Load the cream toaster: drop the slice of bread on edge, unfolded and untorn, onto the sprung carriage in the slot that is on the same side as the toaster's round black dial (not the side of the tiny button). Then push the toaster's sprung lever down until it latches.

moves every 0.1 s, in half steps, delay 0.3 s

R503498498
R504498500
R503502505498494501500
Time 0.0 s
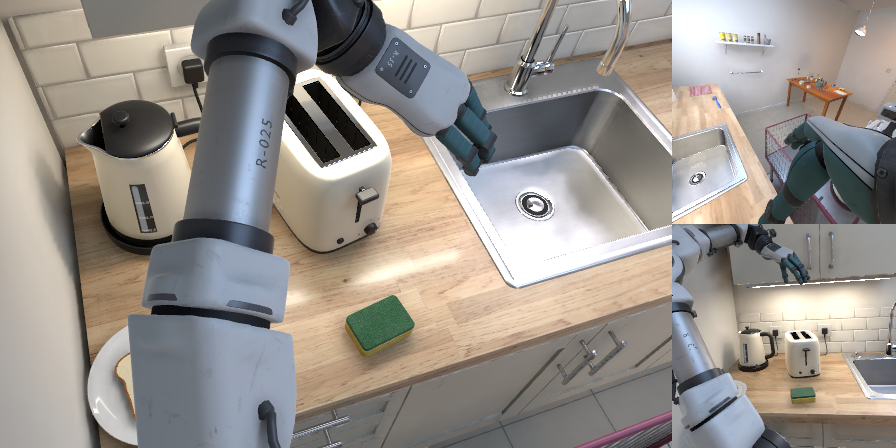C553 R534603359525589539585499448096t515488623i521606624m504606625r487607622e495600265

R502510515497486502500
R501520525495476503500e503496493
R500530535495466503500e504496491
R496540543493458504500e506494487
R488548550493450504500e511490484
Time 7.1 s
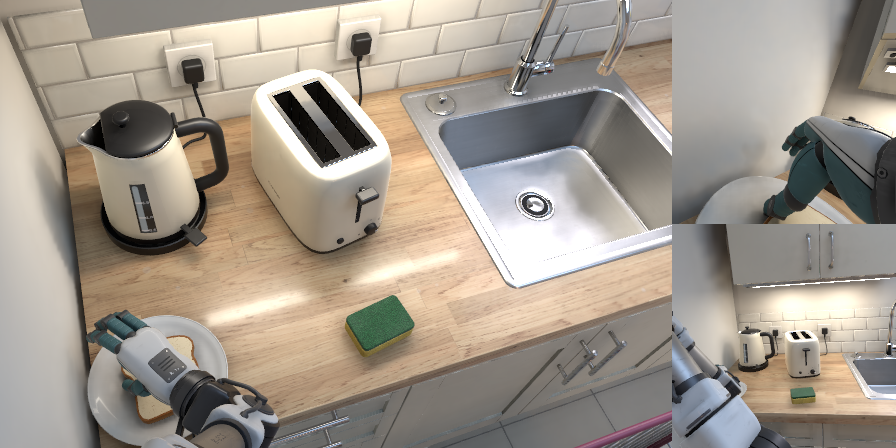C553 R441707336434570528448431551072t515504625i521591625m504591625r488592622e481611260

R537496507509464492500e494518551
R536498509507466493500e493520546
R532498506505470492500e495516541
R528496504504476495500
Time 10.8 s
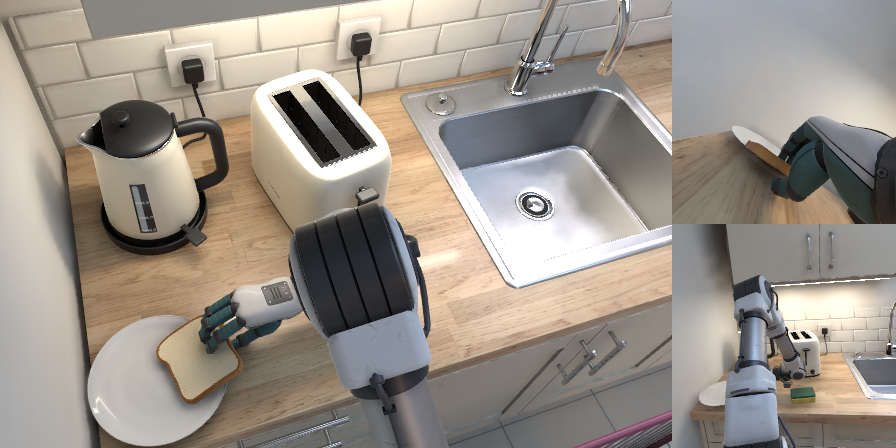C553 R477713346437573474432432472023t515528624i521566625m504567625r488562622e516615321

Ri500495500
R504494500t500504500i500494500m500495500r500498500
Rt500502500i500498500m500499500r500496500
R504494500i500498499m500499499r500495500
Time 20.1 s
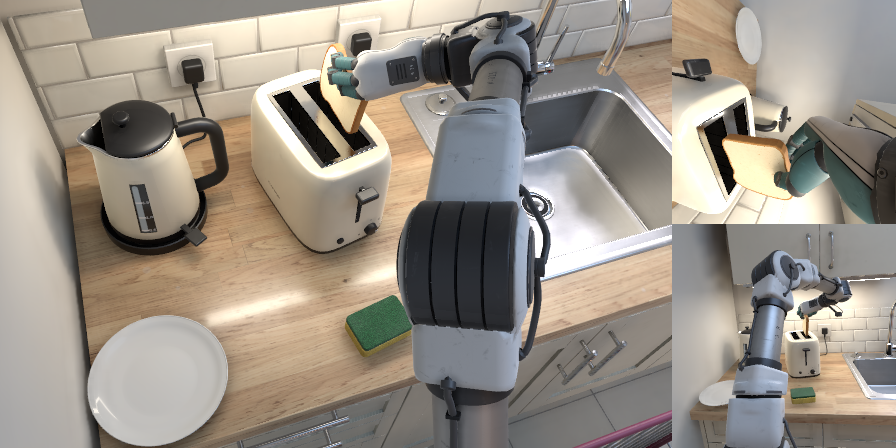C553 R519648426450550571418500443006t516537623i521557625m504559625r488554622e539604318

R502550499491500494500
R502550499491500494500
R500544500491500494500
R499536503492500495500
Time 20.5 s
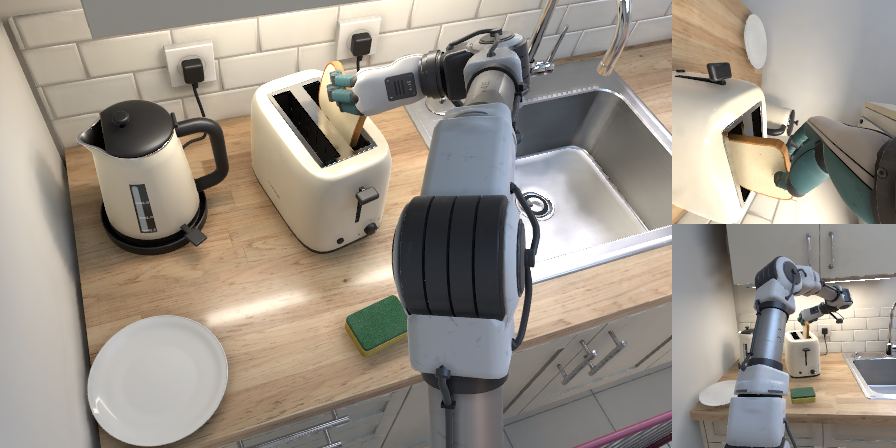C553 R519658426451553569419500441006t516537623i521557625m504559625r488554622e538607321

R499520506
R499508506t500501500
Rt500499501i500502501m500502500r500503500
Rt499494501i500506501m500505500r500508500
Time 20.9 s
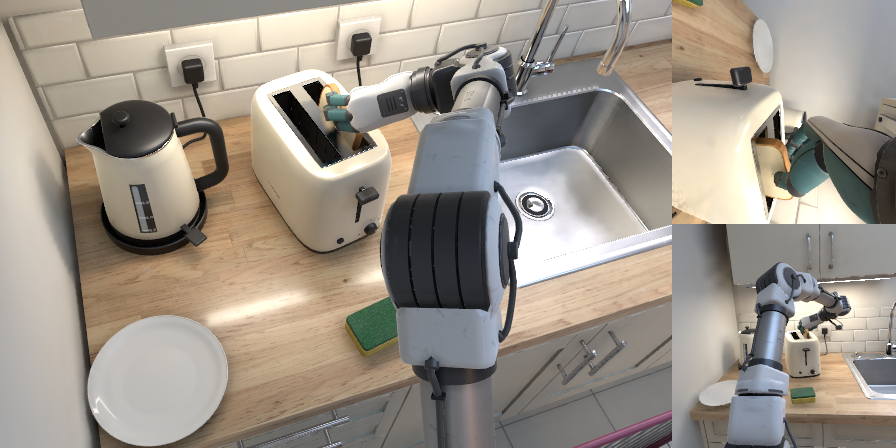C553 R518667426453559565419500442006t516537623i521557625m504559625r488554622e536610324

Rt499491501i500508501m500506500r500511500
Rm500505500r500509500
hold
hold
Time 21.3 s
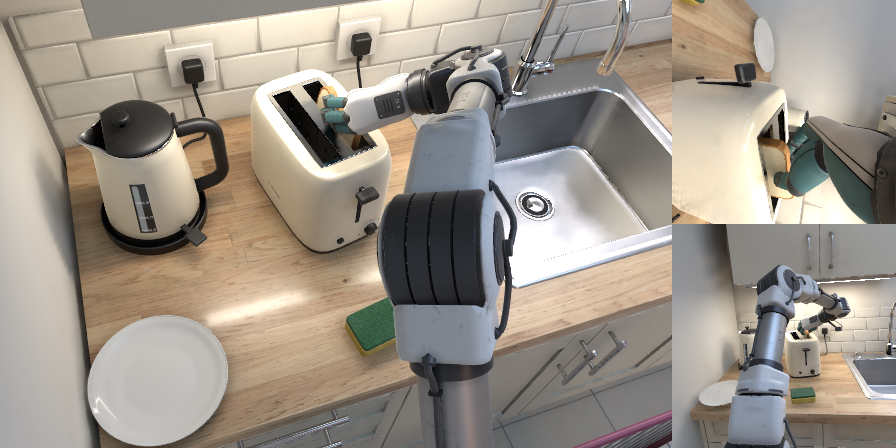C553 R518668427453559565419500442013t515534624i521561625m504562625r488559622e536610324

hold
hold
hold
R507486493t500499500i500501499m500501500r500501500
R513472483t500497500i500503499m500503500r500503500
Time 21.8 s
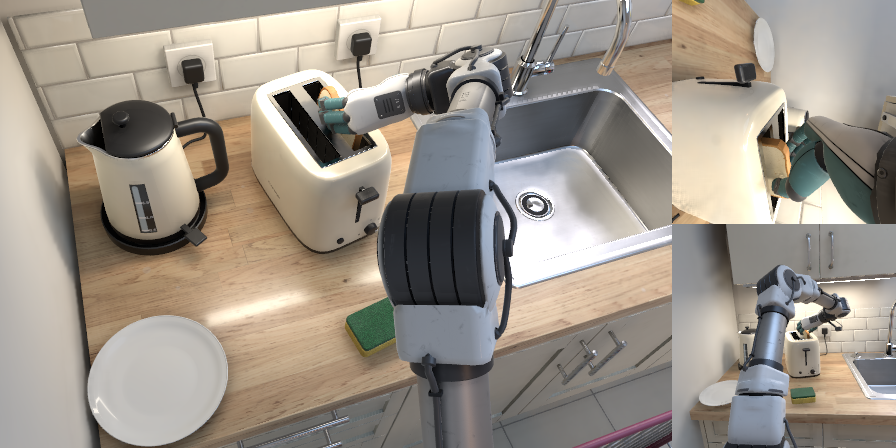C553 R518668427453559565419500442022t515528624i521565626m504566625r488566622e536610324

R518458472i500503500
R520452467498502501500t500496500i500504500m500504500r500504500
R523454460493510507500
R524466455487518513500i500502500
R519482458483524518500
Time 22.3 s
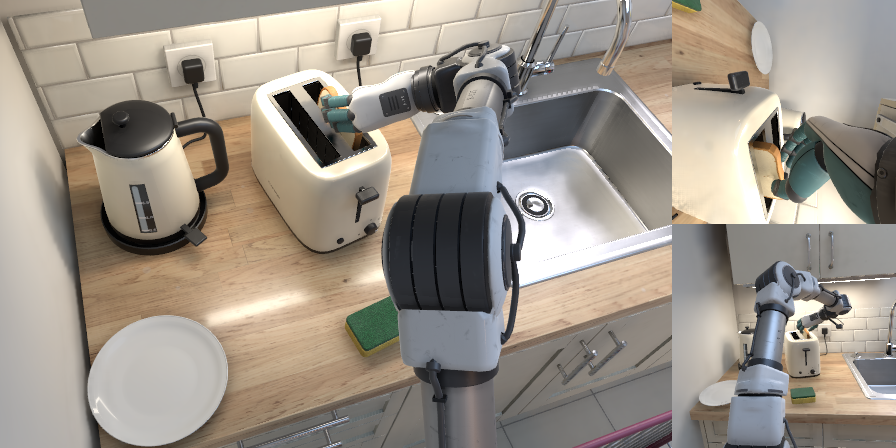C553 R520662423453559565419500442028t514526624i521568625m504568625r488569622e537606319

R515492463481526519500t501499500i500501500m500501500
R514498466481528519500
R514498466482528520500t500498500i500501500r500501500
R513498464482528520500
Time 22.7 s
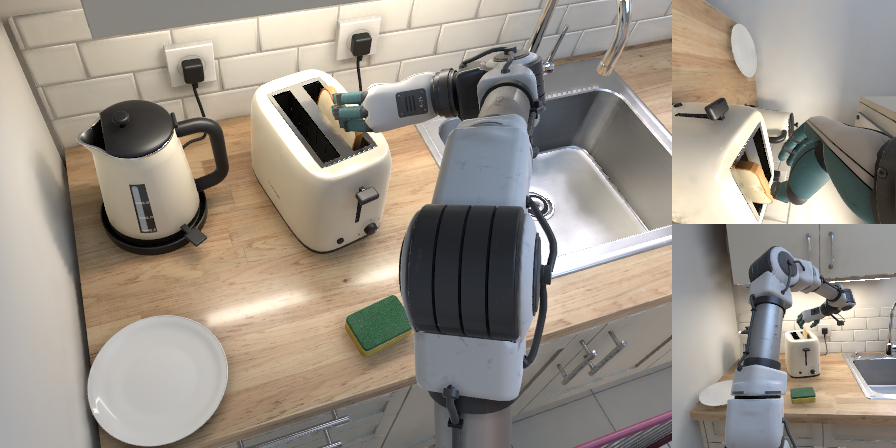C553 R524657415456561566412486454032t514523624i521571625m504571625r488571622e539599310

R514498466481526519500i500501500m500501500r500502499
R513500468481526519500t500499500
R515500467482528520500i500501500m500501500r500501500
R514498466482528520500
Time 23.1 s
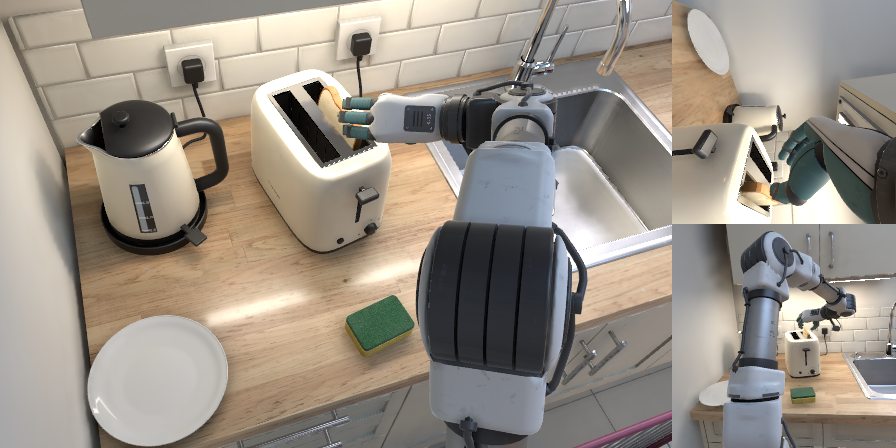C553 R526657408461564566408469475035t515522624i521571625m504572625r488572622e541593301

R514498466481528519500t500499500i500501500m500501500r500501500
R512498467481526519500
R512498467481526519500t500499500i500501500m500501500
R514498466481528519500
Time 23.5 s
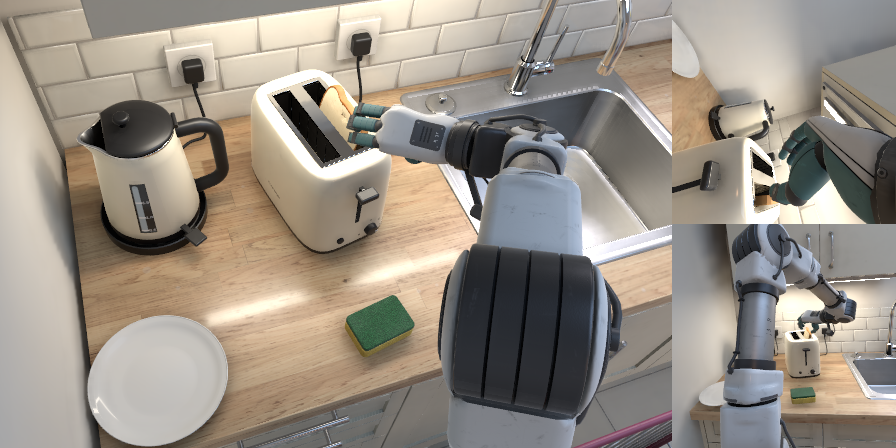C553 R529658402464568564411454499036t515521624i521572625m504573625r488574622e543589292

R514498466482528520500t500499500i500501500m500501500r500501500
R514500466482528520500
R513502468481526519500t500498500i500501500m500501500
R513506471481526519500
